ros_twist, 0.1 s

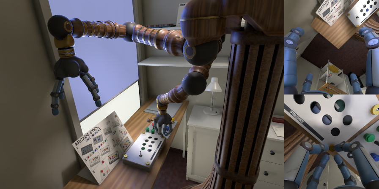R 368 -58 943, 0 0 -100, 3 -100 0, 28, tips 0 -25 177, 24 0 177, 0 23 177, -23 0 177. L 526 488 1450, 0 0 -100, 0 -100 0, 195, tips 0 110 179, 110 0 179, 0 -110 179, -110 0 179. Base. Camera -27 914 1722, 45 -80 -39, -88 -47 -7

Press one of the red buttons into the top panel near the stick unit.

right_twist: {linear: {x: 0.001, y: 0.003, z: 0.017}, angular: {x: 0.00, y: 0.01, z: 0.54}}
right_gripper: {position: 0.036}
right_thumb: {thumb_x: 0.000, thumb_y: 0.000, thumb_z: 0.000}
right_index: {index_x: 0.000, index_y: 0.000, index_z: 0.000}
right_middle: {middle_x: 0.000, middle_y: 0.000, middle_z: 0.000}
right_ring: {ring_x: 0.000, ring_y: 0.000, ring_z: 0.000}
left_twist: {linear: {x: 0.000, y: 0.000, z: 0.000}, angular: {x: 0.00, y: 0.00, z: 0.00}}
left_gripper: {position: 0.195}
left_thumb: {thumb_x: 0.000, thumb_y: 0.000, thumb_z: 0.000}
left_index: {index_x: 0.000, index_y: 0.000, index_z: 0.000}
left_middle: {middle_x: 0.000, middle_y: 0.000, middle_z: 0.000}
left_ring: {ring_x: 0.000, ring_y: 0.000, ring_z: 0.000}
cmd_vel: {linear: {x: 0.000, y: 0.000}, angular: {z: 0.00}}
